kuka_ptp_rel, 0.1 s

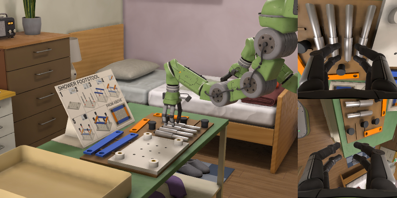R joints -17 -34 72 91 132 132 137, 469 -78 204, 40 13 -91, 89 18 42, 32, tips 18 -24 147, 18 24 146, -18 24 146, -18 -24 146. L joints -3 20 32 53 49 -133 -18, 599 171 76, 0 0 -100, -34 94 0, 33, tips 18 25 147, 18 -25 147, -18 -25 147, -18 25 147. Torso joints 748. Base. Camera -691 1517 741, 70 -65 -29, -68 -73 1

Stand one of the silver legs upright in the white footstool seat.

R: GRIP(32.4)
L: PTP_REL {A1 0.02, A2 -0.13, A3 0.08, A4 0.09, A5 0.05, A6 -0.08, A7 0.03}
L: GRIP(33.9)
